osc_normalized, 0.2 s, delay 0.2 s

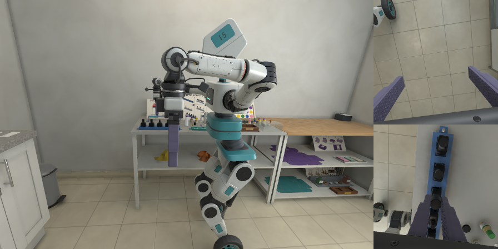R 498 -372 146, 0 0 -100, -2 -100 0, 20. L 386 600 244, 0 0 -100, 0 100 0, 128. Base. Camera 397 1083 469, -10 -96 -28, -99 10 4

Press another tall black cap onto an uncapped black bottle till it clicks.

[0.000, 0.000, 0.000, 0.000, 0.000, 0.000, 1.00, 0.000, 0.000, 0.000, 0.000, 0.000, 0.000, -1.00, -0.228, 0.000, -0.001]
